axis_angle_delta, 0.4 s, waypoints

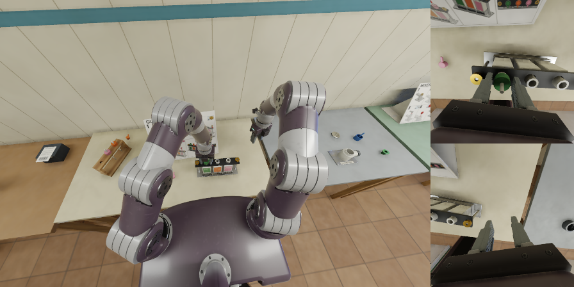R 451 -302 1067, 0 0 -100, 33 -95 0, 38. L 395 -12 984, 0 0 -100, -16 -99 0, 42. Base. Camera 14 -12 1711, 56 -8 -82, -14 -99 0

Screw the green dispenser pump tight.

right position: 0.0 0.0 0.0; rotation: -0.99 -0.12 -0.02 0.1
left position: 0.0 0.0 0.0; rotation: 0.00 0.00 1.00 55.1
base: 0.0 0.0 0.0
